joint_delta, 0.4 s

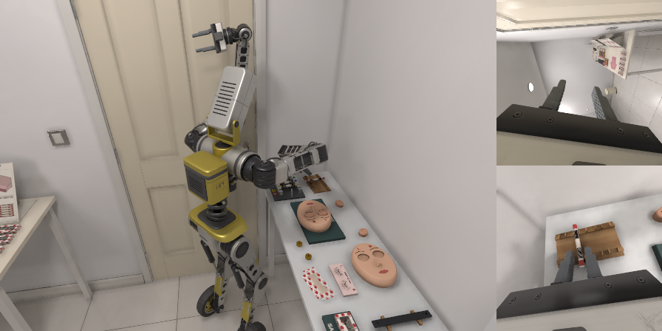R joints 89 12 -113 86 -131 84 118, 557 -92 79, 59 -37 -72, -54 -84 0, 21. L joints 123 -7 -10 58 -147 -104 61, 128 241 785, -81 57 -15, -6 -33 -94, 50. Torso joints 452. Base. Camera -660 -871 960, 60 62 -51, 71 -71 -3

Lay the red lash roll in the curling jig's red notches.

R474494488454479462485500 L499500500501500500500500 B500500500
